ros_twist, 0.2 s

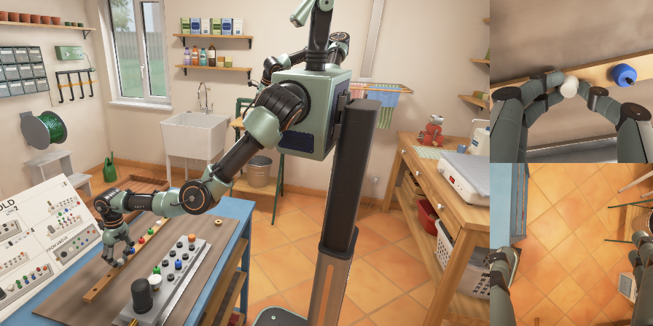R 433 -369 444, 41 -15 -90, 32 -90 29, 126, tips 0 -75 146, 12 74 147, -12 74 147. L 537 433 41, 0 0 -100, -7 -100 0, 14, tips 0 15 145, 12 -16 147, -12 -15 147. Base. Camera -192 910 745, 43 -81 -39, -88 -48 3

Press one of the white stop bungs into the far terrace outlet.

right_twist: {linear: {x: 0.000, y: 0.000, z: 0.000}, angular: {x: 0.00, y: 0.00, z: 0.00}}
right_gripper: {position: 0.126}
right_thumb: {thumb_x: 0.000, thumb_y: 0.000, thumb_z: 0.000}
right_index: {index_x: 0.000, index_y: 0.000, index_z: 0.000}
right_middle: {middle_x: 0.000, middle_y: 0.000, middle_z: 0.000}
left_twist: {linear: {x: 0.000, y: 0.000, z: 0.000}, angular: {x: 0.00, y: 0.00, z: 0.00}}
left_gripper: {position: 0.000}
left_thumb: {thumb_x: 0.000, thumb_y: 0.000, thumb_z: 0.000}
left_index: {index_x: 0.000, index_y: 0.005, index_z: -0.001}
left_middle: {middle_x: 0.000, middle_y: 0.005, middle_z: -0.003}
cmd_vel: {linear: {x: 0.000, y: 0.000}, angular: {z: 0.00}}
